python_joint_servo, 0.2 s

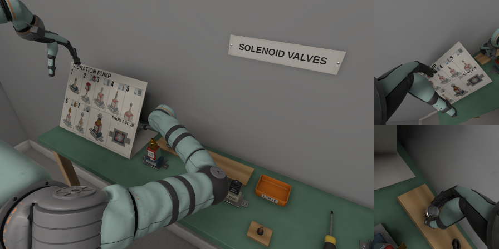R joints 67 38 -56 95 65 -88 82, 573 -66 32, 0 0 -100, 98 20 0, 30, tips 13 16 105, 21 58 106, 5 59 105. L joints 149 78 -91 128 141 -109 124, 360 154 370, 0 0 -100, -98 -19 0, 81, tips 13 10 103, 18 -89 104, 3 -90 105. Torso joints 233. Base. Camera -1 -476 617, 70 41 -58, 52 -86 1
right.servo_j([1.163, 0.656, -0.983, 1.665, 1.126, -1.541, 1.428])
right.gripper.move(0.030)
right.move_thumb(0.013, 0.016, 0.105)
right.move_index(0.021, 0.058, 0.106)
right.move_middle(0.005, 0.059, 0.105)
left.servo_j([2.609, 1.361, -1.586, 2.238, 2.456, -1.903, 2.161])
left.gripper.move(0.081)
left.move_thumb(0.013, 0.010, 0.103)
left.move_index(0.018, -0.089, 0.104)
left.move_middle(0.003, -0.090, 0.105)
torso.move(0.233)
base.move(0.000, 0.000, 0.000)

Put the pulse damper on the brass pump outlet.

right.gripper.move(0.013)
right.move_thumb(0.014, 0.035, 0.100)
right.move_index(0.019, 0.049, 0.104)
right.move_middle(0.005, 0.053, 0.103)
